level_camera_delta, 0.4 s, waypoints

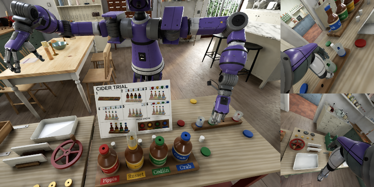R -518 235 537, 0 100 1, -36 0 -93, 96, tips 15 -12 123, 21 106 124, 4 106 125, -13 107 122. L 402 569 475, 0 100 0, 36 0 93, 49, tips 15 -15 124, 23 -78 125, 6 -79 125, -10 -41 66. Base. Camera 643, -2 62 78, 100 4 0

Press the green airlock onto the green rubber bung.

R500498500500500500500t500500500 L501505499500500500486t500492500i500508500m500506500r500500500 B500500500
